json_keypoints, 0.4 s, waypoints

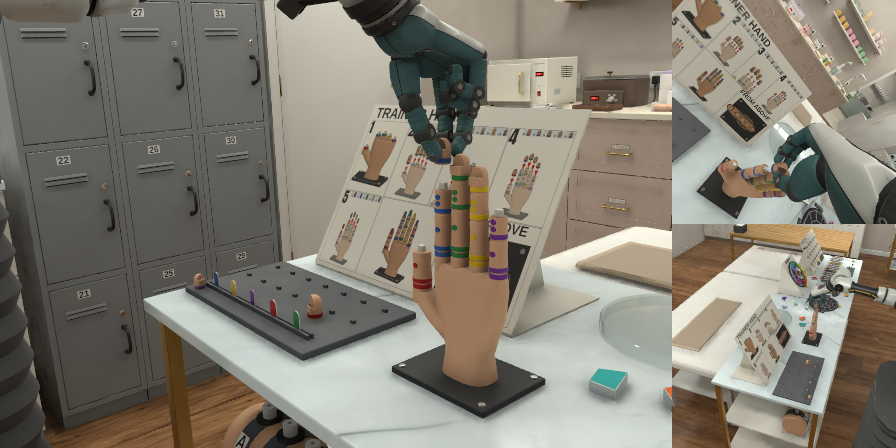R 469 -579 250, 4 -17 -98, 100 6 3, 9, tips 14 34 124, 24 58 125, 7 58 126, -10 43 56, -22 42 51. Base. Camera -3 -1021 331, 58 78 -24, 79 -61 -5
{"arm": {"points": [463.4, -558.5, 368.0, 454.1, -580.4, 249.5, 483.0, -578.5, 250.4], "thumb": [14.2, 34.2, 123.8], "index": [24.2, 58.1, 125.0], "middle": [6.6, 58.1, 125.6], "ring": [-10.0, 43.0, 55.9], "little": [-22.1, 42.1, 50.6]}, "base": [0.0, 0.0, 0.000]}

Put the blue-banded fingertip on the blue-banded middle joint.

{"arm": {"points": [463.0, -554.3, 353.3, 460.7, -576.9, 235.0, 480.6, -575.4, 236.1], "thumb": [16.0, 46.3, 120.5], "index": [22.5, 50.7, 122.3], "middle": [6.3, 52.9, 123.6], "ring": [-10.1, 43.2, 55.8], "little": [-21.7, 42.2, 50.5]}}
